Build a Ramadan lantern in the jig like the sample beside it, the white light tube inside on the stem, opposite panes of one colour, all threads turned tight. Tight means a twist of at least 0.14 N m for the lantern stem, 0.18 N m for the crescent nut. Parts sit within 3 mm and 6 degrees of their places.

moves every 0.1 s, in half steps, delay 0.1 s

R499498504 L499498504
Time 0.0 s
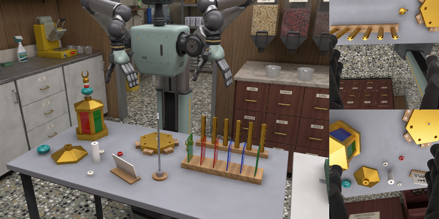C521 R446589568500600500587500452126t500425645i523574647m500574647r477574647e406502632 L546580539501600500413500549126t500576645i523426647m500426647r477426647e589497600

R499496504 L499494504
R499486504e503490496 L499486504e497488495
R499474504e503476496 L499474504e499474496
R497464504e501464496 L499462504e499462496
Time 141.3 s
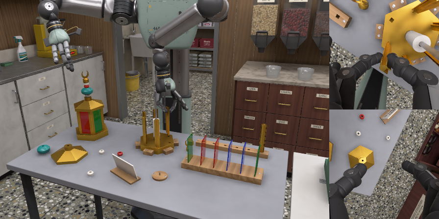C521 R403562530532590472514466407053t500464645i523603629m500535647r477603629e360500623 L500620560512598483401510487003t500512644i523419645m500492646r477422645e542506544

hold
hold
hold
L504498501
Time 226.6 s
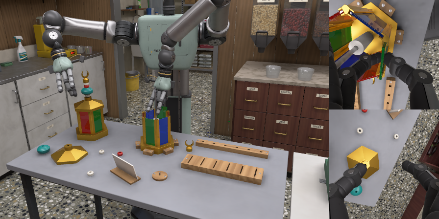C521 R402589530532590472513466407053t500464645i523603629m500535647r477603629e360527623 L492620565486599493540512591000t500507644i523415643m500492646r477422645e554495555

L502522502t500480489m500533478
hold
L502502502
hold
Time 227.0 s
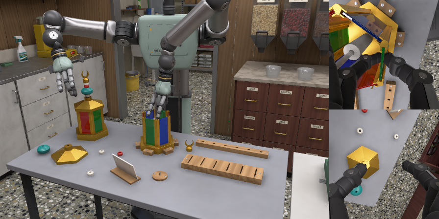C521 R403589530532590472514466407053t500464645i523603629m500535647r477603629e360527623 L491624566486599493540512591000t500507644i523415643m500492646r477422645e552499553

L504500501500500502500
hold
hold
R500514502502500502500 Lt500485492i500497498m500526485
R494536501505500507500 Lt500495498i500499499m500510496
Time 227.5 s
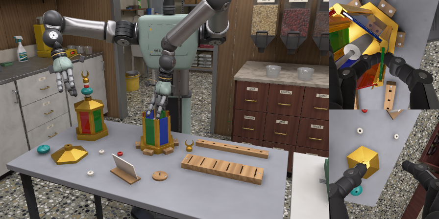C521 R403589530532590472514466407053t500464645i523603629m500535647r477603629e360527623 L491624565485599493540513591000t500507644i523415643m500492646r477422645e552499553

R488564500510500512500 Lt500501500i500499500m500500501
R482586499513500516500 Lm500499500
R478602498515500519500 Lt500501500i500498499
R472608497517502521500e518502440 L502498502m500500499
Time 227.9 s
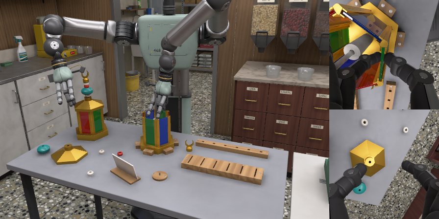C521 R399602530525594478516474405053t500464645i523603629m500535647r477603629e361527617 L492624565485599493540513591001t500508645i523416643m500490647r477422645e552499553

R470610499517502521500e521514435 L504480503t500504500i500498499m500498500r500497499
R474608500516500523500 L505458505t500509500i500493495m500493500r500490495
R480602501515500521500 L508434513t500513500i500489493m500490500r500486492
R484590499511500518500 L511416522t500513500i500492495m500489500r500487492
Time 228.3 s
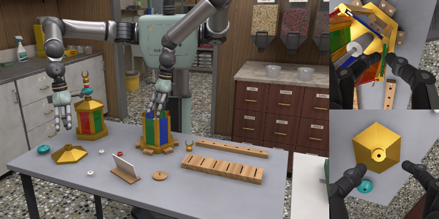C521 R393627529509599491519489402053t500464645i523603629m500535647r477603629e365530604 L492620565485599493540513591007t500512645i523413642m500487647r477418644e554496554

R489568502506500511500 L509396518t500512500i500489491m500488500r500488492e544432550
R497542504e509530481 L507382509t500510500m500491500r500490492e553430559
R501518504500500502500e503524492 L505380505i500492493m500495500r500492493
L512388500500496498500
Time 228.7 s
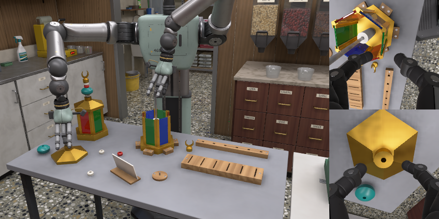C521 R390643529501600497519497402053t500464645i523603629m500535647r477603629e369537595 L493595568485599492540513591037t500527645i523402633m500473647r477402633e568479568

L535414482507478497500
L561442461512456498500i500498499
L584456445516438499500
L598462437518430501500e592514519
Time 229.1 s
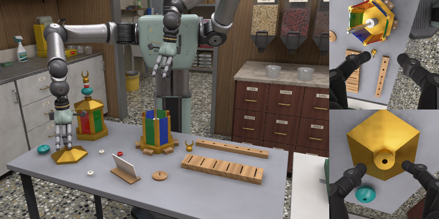C521 R390643529501600497519497402053t500464645i523603629m500535647r477603629e369537595 L500580564487599494525509597040t500530645i523398629m500472647r477398629e580477574

R502498502 L604466436518426503500
L606468438517426505500
L604472438517428507500
L606476434517428509500
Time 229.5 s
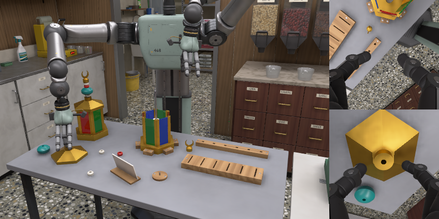C521 R390643529501600497519497402053t500464645i523603629m500535647r477603629e369536595 L522572550486599501471495596040t500530645i523397629m500472647r477398629e601482579

L606480434514428511500e576554519
L608482435512428512500e571556522
L608484437510428512500
L608482437508426513500
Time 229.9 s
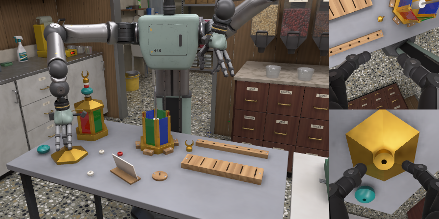C521 R390643529501600497519497402053t500464645i523603629m500535647r477603629e369537595 L544567536476597503427480565040t500530645i523397629m500472647r477398629e619493585

L606480436504428515500
L604482436501428516500
L597484443500434514500
L585488451498442512500
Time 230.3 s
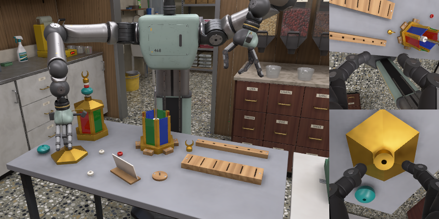C521 R390643529501600497519497402053t500464645i523603629m500535647r477603629e369536595 L567564522465593491407467517040t500530645i523397629m500472647r477398629e631504593

L559490465499458508500e515516517
L536492480497474506500
L514494490498488502500
L502496498
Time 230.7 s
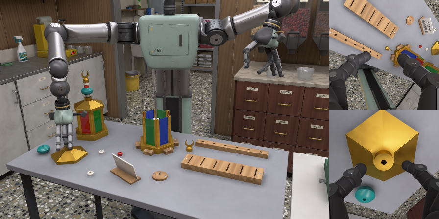C521 R390643529501600497519497402053t500464645i523603629m500535647r477603629e369536595 L581562513463590479409460487040t500530645i523397629m500472647r477398629e636510597

hold
hold
hold
hold
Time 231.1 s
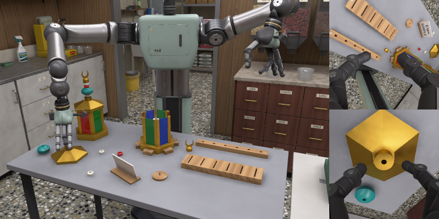C521 R390643529501600497519497402053t500464645i523603629m500535647r477603629e369536595 L582562513463590478410460486040t500530645i523397629m500472647r477398629e636510597

hold
L497498504
hold
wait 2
R500514502t500503500m500496500
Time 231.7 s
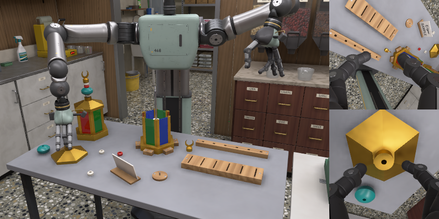C521 R390643529501600497519497402053t500464645i523603629m500535647r477603629e369536595 L581562513463590478410460486040t500530645i523397629m500472647r477398629e636510597

R500528502t500505500m500495500
R500526502m500495500
R500518500t500505500m500495500
R500510502t500505500m500495500
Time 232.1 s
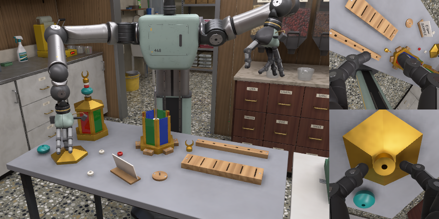C521 R390648529501600497519497402046t500467645i523603629m500531647r477603629e370539594 L581562513463590478410460486040t500530645i523397629m500472647r477398629e636510597

R500502502t500505500m500495500
Rt500505500m500495500
Rt500505500m500495500
Rt500505500m500495500
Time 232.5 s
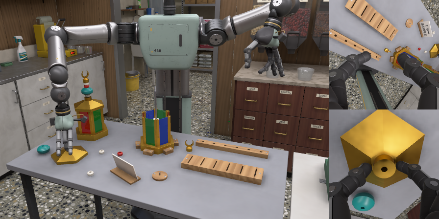C521 R390649529501600497519497402035t500472645i523603629m500525647r477603629e370539594 L581562513463590478410460486040t500530645i523397629m500472647r477398629e636510597

Rt500505500m500498500
Rt500501500
Rt500508497i500499501m500485495r500499501
Rt500517493i500496504m500473488r500496504
Rt500523490i500492506m500465482r500492506
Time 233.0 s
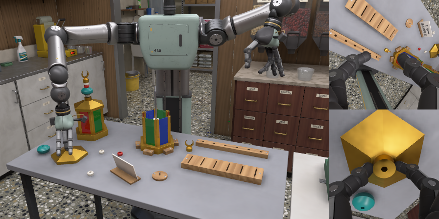C521 R390649529501600497519497402028t500476645i523602629m500522647r477602629e370539594 L581562513463590478410460486040t500530645i523397629m500472647r477398629e636510597

Rt500522491i500493506m500467484r500493506
Rt500522491i500494505m500466484r500494505
Ri500493505r500493505
hold
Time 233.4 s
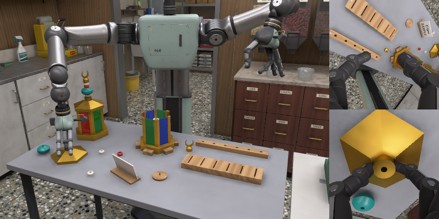C521 R390649529501600497519497402025t500477644i523595636m500521646r477595636e370539594 L581562513463590478410460486040t500530645i523397629m500472647r477398629e636510597

hold
R500496500i500496503r500496503
Ri500495503r500495503
Ri500497502r500497502
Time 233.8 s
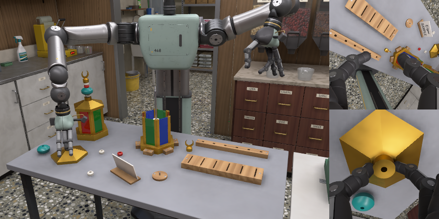C521 R390649529501600497519497402025t500477644i523588641m500520646r477588641e370539594 L581562513463590478410460486040t500530645i523397629m500472647r477398629e636510597

Ri500500499r500500499
R502498502500502500500i500500499r500500499
R502492502i500499501r500499501
R500482502i500495503r500495503
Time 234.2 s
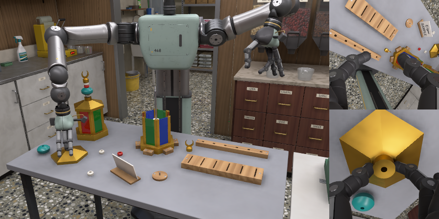C521 R390649529501600497519497402025t500477644i523585642m500520646r477585642e370539593 L581562513463590478410460486040t500530645i523397629m500472647r477398629e636510597

R507462505500496500500i500496502r500496502
R523440508500488500500i500501499r500500499
R543418511500478500500i500500499r500500499
R560406516500468500500i500498501r500498501e504456503
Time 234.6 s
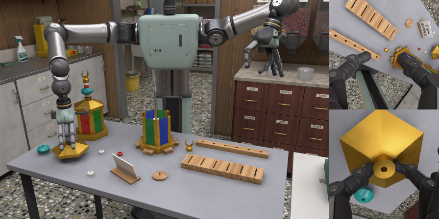C521 R393640529501600497525497403025t500477644i523583643m500520646r477582643e369536595 L581562513463590478410460486040t500530645i523397629m500472647r477398629e636510597

R574400518500462500500r500495502e509450497
R578400521500462500500i500496502
R576402521500462500500e518444491
R576400519500460500500e527430486
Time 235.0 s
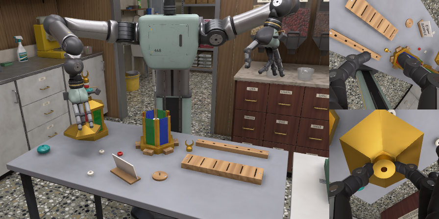C521 R409618533502600497550496414025t500477644i523580645m500520646r477578645e370527596 L581562513463590478410460486040t500530645i523397629m500472647r477398629e636510597

R576400519502460500500e535418486
R576400521502460500500e542414489
R576402521500462500500e546416493
R576400519500462500500e545424495
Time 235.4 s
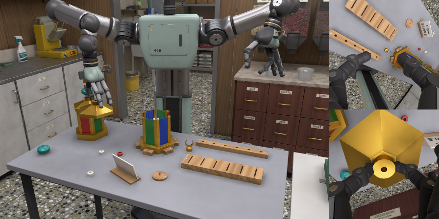C521 R425597537502600497574497432025t500477644i523578645m500520646r477578645e376510595 L581562513463590478410460486040t500530645i523397629m500472647r477398629e636510597

R578400519502460500500e553420499
R580406521502460498500e557424501
R587416523500458498500e558438495
R599432525500458500500e561448488
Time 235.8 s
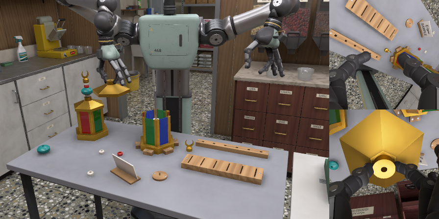C521 R443576541503600498590497457025t500477644i523578645m500520646r477578645e387493596 L581562513463590478410460486040t500530645i523397629m500472647r477398629e636510597

R609454526500458500500e572450482
R617472530500458500500e575460474
R615488529500460500500e574474468
R611496529500464498500e575482464
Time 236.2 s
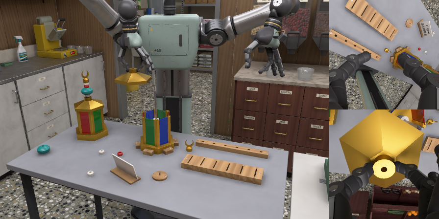C521 R467568547502600499599497488025t500477644i523578645m500520646r477578645e401482592 L582562513463590478410460486040t500530645i523397629m500472647r477398629e636510597

R595500524500468498500e566488468
R566506517500476498500e549496476
R537516512500484498500
R511526506500490498500
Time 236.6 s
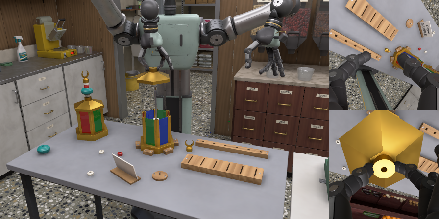C521 R487570551503600500599497510025t500477644i523578645m500520646r477578645e417479585 L582562513463590478410460486040t500530645i523397629m500472647r477398629e636510597

R498524502
R496512501
hold
hold
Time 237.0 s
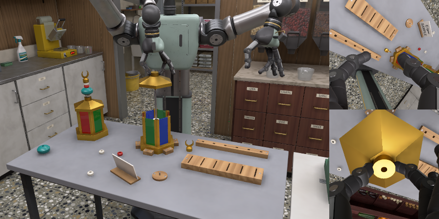C521 R487574551503600501599497512025t500477644i523578645m500520646r477578645e417481583 L581562513463590478410460486040t500530645i523397629m500472647r477398629e636510597

hold
hold
hold
hold
hold
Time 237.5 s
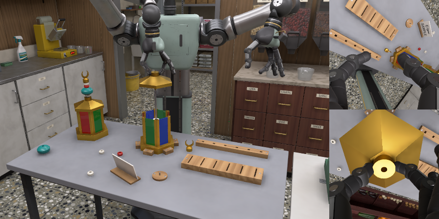C521 R487573551503600501599497512025t500477644i523578645m500520646r477578645e416481583 L582562513463590478410460486040t500530645i523397629m500472647r477398629e636510597

R495500503
hold
hold
hold
R499506504500502498500
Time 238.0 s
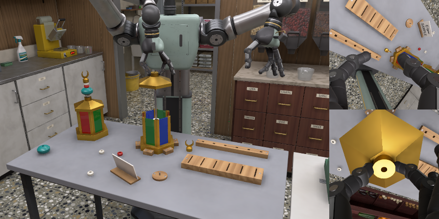C521 R486574551503600501599497512025t500477644i523578645m500520646r477578645e416481583 L582562513463590478410460486040t500530645i523397629m500472647r477398629e636510597

R499516504500504498500
R499520504500504498500
R497518504
R497510504
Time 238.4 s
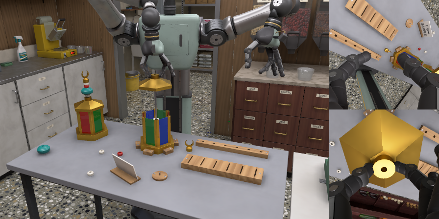C521 R487577551504600501599496510025t500477644i523578645m500520646r477578645e416483582 L582562513463590478410460486040t500530645i523397629m500472647r477398629e636510597

hold
hold
hold
R498498502
R498500502
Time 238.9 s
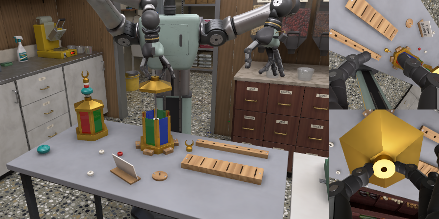C521 R487579552504600501599495510025t500477644i523578645m500520646r477578645e415484581 L582562513463590478410460486040t500530645i523397629m500472647r477398629e636510597

R498502502500502498500
R498506502
R497508504
R497508504
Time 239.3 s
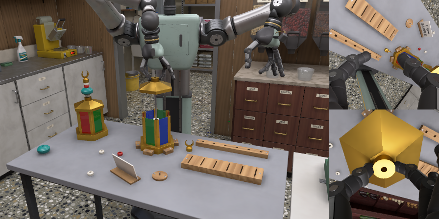C521 R487580551505600501599495509025t500477644i523578645m500520646r477578645e415485580 L581562513463590478410460486040t500530645i523397629m500472647r477398629e636510597

R497506504
R497506504
R498504502
hold
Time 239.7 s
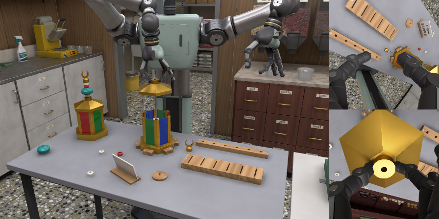C521 R487582551505600501599495509025t500477644i523578645m500520646r477578645e415486580 L582562513463590478410460486040t500530645i523397629m500472647r477398629e636510597

hold
R499498504
hold
R497506504
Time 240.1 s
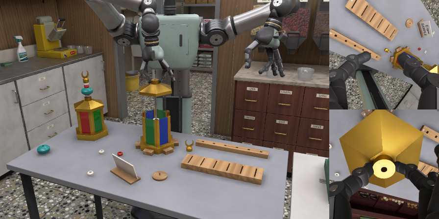C521 R487582551505600501599495509025t500477644i523578645m500520646r477578645e415486579 L581562513463590478410460486040t500530645i523397629m500472647r477398629e636510597

R497518504
R497530504e508510487
R498540502
R498546502
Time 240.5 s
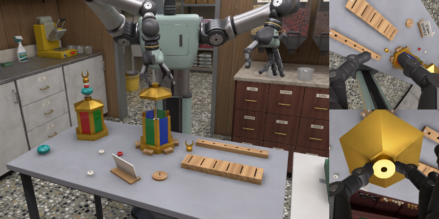C521 R487587551505600501599495509025t500477644i523578645m500520646r477578645e415487578 L581562513463590478410460486040t500530645i523397629m500472647r477398629e636510597

R498556502
R500560502498500500500
R498560502
R498552502e512526478
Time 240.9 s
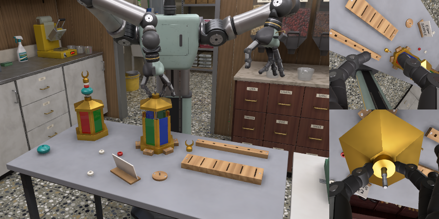C521 R487600551505600501599495509025t500477644i523578645m500520646r477578645e417494572 L581562513463590478410460486040t500530645i523397629m500472647r477398629e636510597

R499542504e515522482
R497526504e508514489
R498510502e503508494
hold
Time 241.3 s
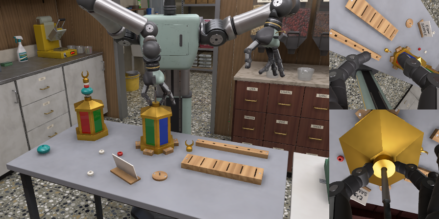C521 R487608551505600501599495509025t500477644i523578645m500520646r477578645e419498568 L582562513463590478410460486040t500530645i523397629m500472647r477398629e636510597

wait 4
R500496502
hold
hold
hold
R500500502
R500504502
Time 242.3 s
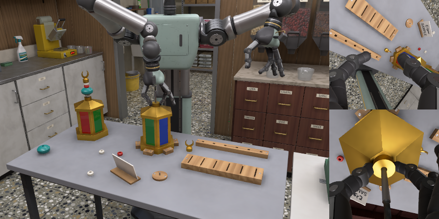C521 R487608551505600500599495509025t500477644i523578645m500520646r477578645e419498568 L581562513463590478410460486040t500530645i523397629m500472647r477398629e636510597

R500508502
R500510502
R500510502
R500508502
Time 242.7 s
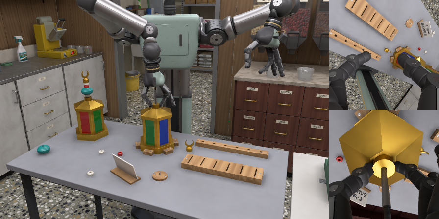C521 R487610551505600500599495509025t500477644i523578645m500520646r477578645e419500567 L581562513463590478410460486040t500530645i523397629m500472647r477398629e636510597

R500508502
R500508502
R498498502
hold
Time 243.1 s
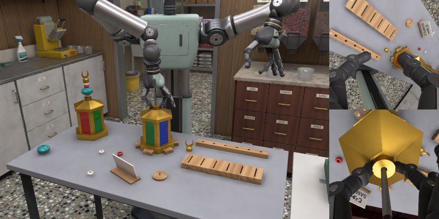C521 R487612552505600500599495509025t500477644i523578645m500520646r477578645e420501567 L581562513463590478410460486040t500530645i523397629m500472647r477398629e636510597

hold
R500498502
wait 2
Rt500520492m500470486
Rt500509497m500485495
Rt500499500m500500501
Rm500501500
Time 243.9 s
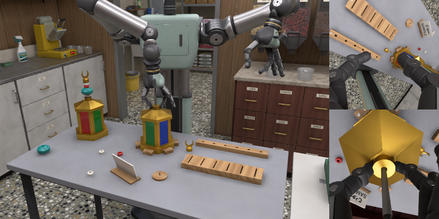C521 R487611551505600500599495509027t500476644i523578645m500521647r477578645e419501567 L581562513463590478410460486040t500530645i523397629m500472647r477398629e636510597

R498500502
Rt500500499m500500499
Rt500499500m500501500
R498496502t500494500i500504498m500506500r500505498
R497480504t500492501i500514492m500508500r500514492
R499458504i500517490m500506500r500517491
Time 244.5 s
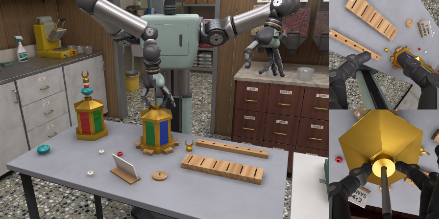C521 R487611551505600500599495509035t500472644i523580644m500525647r477580644e419500567 L582562513463590478410460486040t500530645i523397629m500472647r477398629e636510597

R499430504t500497500i500513491r500516490
R497410504i500511491r500511492
R497402504i500508493e491448541
R495402503i500506496e495448544
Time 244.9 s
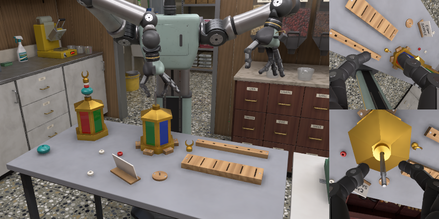C521 R487595551505600500599495509044t500468645i523597633m500530647r477598634e417494572 L582562513463590478410460486040t500530645i523397629m500472647r477398629e636510597

R492424501500508500500r500504496
R482452497502520500500i500501499
R455478490502530502500
R428494482500538502500i500501499
